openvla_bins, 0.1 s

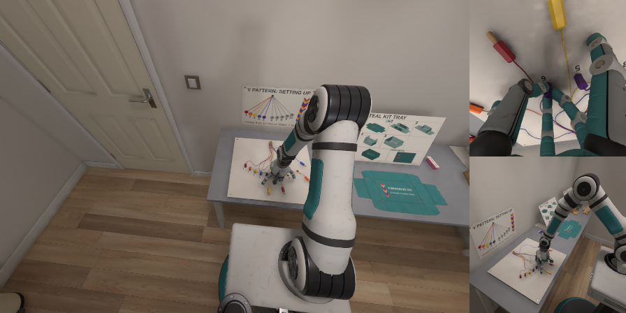R 245 109 983, 5 50 87, -18 -85 50, 9, tips 0 -10 146, 91 -30 144, 7 10 147, -9 12 147, -90 -29 145. Base. Camera 1703, 0 -59 -81

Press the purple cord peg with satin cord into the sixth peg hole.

128 127 127 128 128 128 39 128 120 131 131 127 126 134 135 131 123 135 131 125 127 126 128 128 128
